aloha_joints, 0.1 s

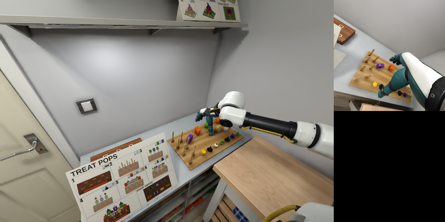R joints -5 91 121 64 -54 40, 456 -418 284, 2 0 -100, 100 0 2, 96, tips 15 -12 123, 21 106 124, 4 106 125, -13 107 122, -28 104 102. Torso joints 407. Base. Head -23 33. Camera 77 -41 709, 77 -33 -55, -40 -92 0
[-0.085, 1.593, 2.115, 1.125, -0.934, 0.702, 1.00, 0.015, -0.012, 0.123, 0.021, 0.106, 0.124, 0.004, 0.106, 0.125, -0.013, 0.107, 0.122, -0.028, 0.104, 0.102, 0.407, 0.000, 0.000, 0.000, -0.409, 0.574]

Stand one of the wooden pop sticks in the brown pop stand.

[-0.027, 1.509, 2.070, 1.095, -0.989, 0.622, 1.00, 0.015, -0.012, 0.123, 0.021, 0.106, 0.124, 0.004, 0.106, 0.125, -0.013, 0.107, 0.122, -0.028, 0.104, 0.102, 0.407, 0.000, 0.000, 0.000, -0.409, 0.575]
